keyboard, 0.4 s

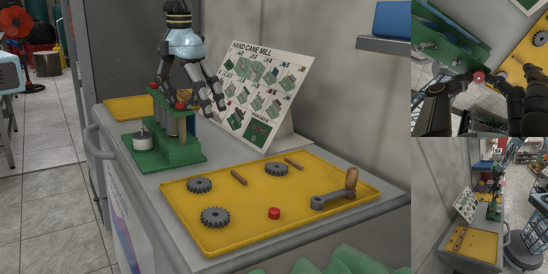R -62 247 809, -1 100 0, 83 1 -55, 22, tips 0 -25 175, 30 100 174, 0 20 177, -30 100 174. Base. Camera 1286, 0 39 92, 100 0 0

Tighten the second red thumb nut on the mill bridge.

> a1 s1 e45 x15 index 0 -2 1 ring 0 -2 1
